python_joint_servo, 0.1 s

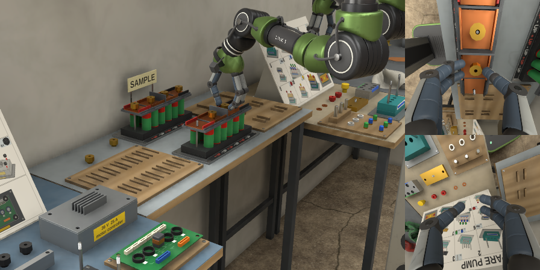R joints 29 -8 122 -40 -103 -112, 328 -438 1058, 0 1 -100, 35 94 1, 26, tips 0 -22 145, 12 21 146, -12 21 147. L joints -27 -12 109 -13 -59 -159, 423 70 965, 0 0 -100, 99 -16 0, 31, tips 0 27 146, 12 -21 147, -12 -22 146. Torso joints 816. Base. Camera -234 1439 1463, 44 -82 -37, -88 -48 2
right.servo_j([0.511, -0.147, 2.126, -0.704, -1.796, -1.952])
right.gripper.move(0.026)
right.move_thumb(0.000, -0.022, 0.145)
right.move_index(0.012, 0.021, 0.146)
right.move_middle(-0.012, 0.021, 0.147)
left.servo_j([-0.473, -0.203, 1.900, -0.234, -1.037, -2.778])
left.gripper.move(0.031)
left.move_thumb(0.000, 0.027, 0.146)
left.move_index(0.012, -0.021, 0.147)
left.move_middle(-0.012, -0.022, 0.146)
torso.move(0.816)
base.move(0.000, 0.000, 0.000)

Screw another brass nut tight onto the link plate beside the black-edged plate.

right.servo_j([0.510, -0.146, 2.125, -0.705, -1.796, -1.952])
right.move_thumb(0.000, -0.022, 0.146)
right.move_middle(-0.012, 0.021, 0.146)
left.servo_j([-0.498, -0.230, 1.913, -0.303, -1.008, -2.688])
left.gripper.move(0.039)
left.move_thumb(0.000, 0.030, 0.145)
left.move_index(0.012, -0.025, 0.147)
left.move_middle(-0.012, -0.025, 0.146)
